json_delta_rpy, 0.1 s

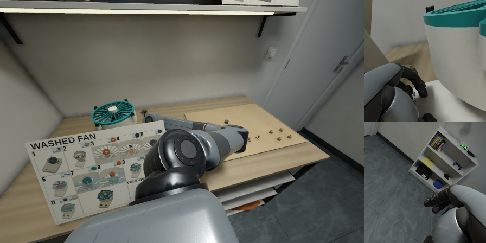R 437 -270 265, -1 0 -100, 100 1 -1, 96, tips 17 -13 122, 29 106 123, 6 107 125, -18 107 121. L -107 569 43, -29 35 -89, 90 40 -14, 15, tips 21 -25 106, 26 -70 109, 6 -44 74, -13 -40 66. Base. Head 76 40. Camera 73 79 546, 19 75 -64, 97 -24 0

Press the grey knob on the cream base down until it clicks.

{"left": {"position": {"x": 6.9, "y": 1.6, "z": 8.8}, "grip": 0.22, "thumb": {"thumb_x": -1.3, "thumb_y": 0.9, "thumb_z": 0.8}}, "base": {"forward": -0.2, "left": 0.0, "turn_left": 0.1}}
